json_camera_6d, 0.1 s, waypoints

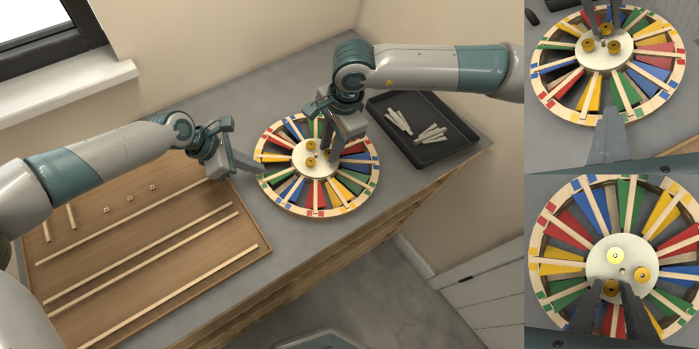R 167 -58 752, 3 51 86, -39 -79 48, 32. L -10 -15 759, 62 26 74, 24 83 -50, 0. Base. Camera 1549, -3 -51 -86
{"right": {"position": [0.167, -0.058, 0.752], "rotation": [-0.920, 0.351, -0.175, -0.391, -0.786, 0.479], "gripper": 0.032}, "left": {"position": [-0.010, -0.015, 0.759], "rotation": [0.744, -0.485, -0.460, 0.237, 0.835, -0.497], "gripper": 0.000}, "base": [0.000, 0.000, 0.000]}

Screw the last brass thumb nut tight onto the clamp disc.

{"right": {"position": [0.167, -0.059, 0.751], "rotation": [-0.348, 0.812, -0.468, -0.937, -0.284, 0.204], "gripper": 0.032}, "left": {"position": [-0.009, -0.013, 0.762], "rotation": [0.748, -0.483, -0.456, 0.234, 0.834, -0.500], "gripper": 0.000}, "base": [0.000, 0.000, 0.000]}
